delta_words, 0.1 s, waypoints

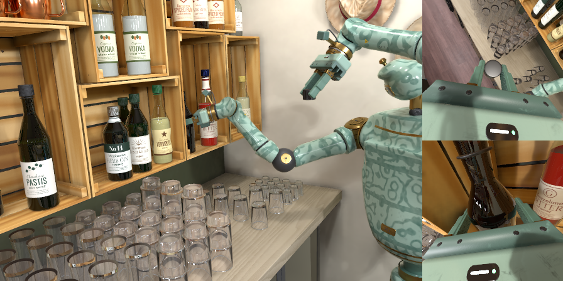R -137 231 1473, -97 23 11, 11 -1 99, 91. L 269 100 1043, -65 73 -18, -28 -1 96, 33. Camera 630, -1 21 98, 100 6 0

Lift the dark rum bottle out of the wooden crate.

R up 1 close 40 L right 0 close 7
